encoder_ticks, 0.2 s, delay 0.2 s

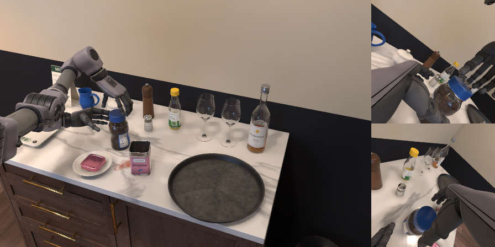R joints 62 -21 32 -41 -99 94, 675 -132 1101, -2 10 -100, 17 -98 -10, 90, tips 15 -6 125, 25 98 125, 5 100 126, -16 101 122, -38 95 107. L joints 32 -14 60 60 -43 7, 671 -69 1020, 6 -97 -23, -100 -7 0, 96, tips 15 12 123, 26 -104 125, 5 -107 125, -16 -107 122, -40 -102 103. Torso joints 572. Base. Camera -308 -793 1803, 78 29 -56, 36 -93 1
2757,1809,2411,1581,919,3116,90,15,-6,125,25,98,125,5,100,126,-16,101,122,-38,95,107,2412,1890,2727,2729,1555,2128,96,15,12,123,26,-104,125,5,-107,125,-16,-107,122,-40,-102,103,572,0,0,2048

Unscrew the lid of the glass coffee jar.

2741,1811,2378,1581,959,3144,69,15,6,126,25,92,126,5,96,125,-16,96,122,-38,95,106,2465,1859,2580,2797,1626,2016,96,16,13,123,26,-105,125,5,-107,125,-16,-107,122,-40,-102,104,572,0,0,2048
